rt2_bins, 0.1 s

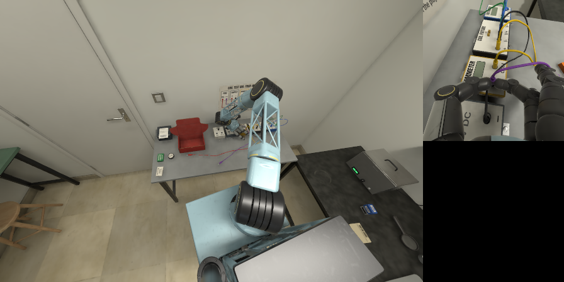R 720 -361 65, -6 -75 -66, -100 7 1, 3, tips 0 -16 159, 30 94 177, 0 11 161, -30 94 177. Camera 9 179 1025, 56 -20 -80, -34 -94 0

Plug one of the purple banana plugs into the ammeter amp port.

0 128 128 126 128 128 128 255 128 128 128 128 128 128 128 128 128 128 128 128
